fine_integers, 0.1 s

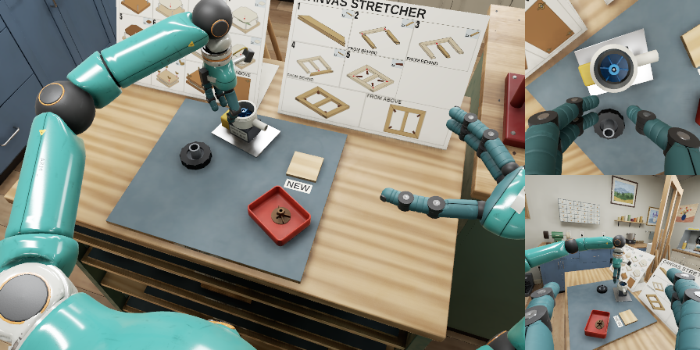R 412 -206 371, 37 93 -8, 93 -36 12, 126, tips 0 -75 146, 12 74 147, -12 74 147. L 616 210 125, 2 3 -100, -55 -83 -4, 33, tips 0 26 146, 12 -24 146, -12 -24 147. Base. Camera 16 -164 808, 54 26 -80, 38 -92 -5
41160,-20617,37061,-15078,-11636,-15178,12610,0,-7491,14558,1152,7365,14673,-1151,7365,14673,61627,21049,12500,-29736,8941,-128,3305,0,2591,14569,1152,-2407,14642,-1151,-2442,14674,0,0,0

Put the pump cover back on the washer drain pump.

41170,-20632,37033,-15085,-11634,-15180,12610,0,-7487,14559,1151,7361,14675,-1151,7361,14675,57664,23870,11099,-29768,8954,-45,3405,0,2639,14565,1152,-2471,14638,-1152,-2506,14669,-3,-16,-1
